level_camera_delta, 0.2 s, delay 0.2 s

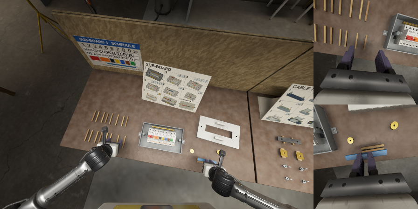R 288 763 -57, 7 93 36, 99 0 -17, 13. L -233 715 49, 6 91 42, 99 0 -14, 56. Base. Head 0 69. Camera 891, 0 93 36, 100 0 0

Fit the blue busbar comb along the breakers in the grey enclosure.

R407497539501500501487 L499500500 B500500500
